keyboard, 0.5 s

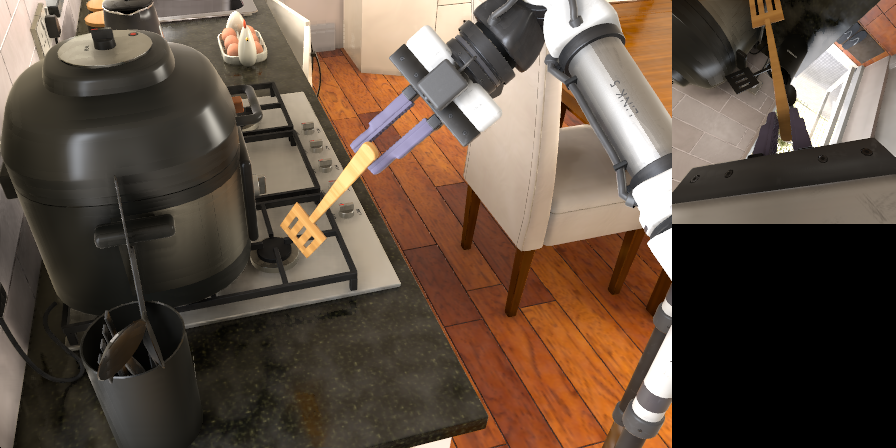R 34 333 540, -74 65 -18, 63 57 -52, 17. Camera 1635, 0 62 79, 100 1 0

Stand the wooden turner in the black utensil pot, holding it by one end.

> a85 r52 s16 k21 e19 x17
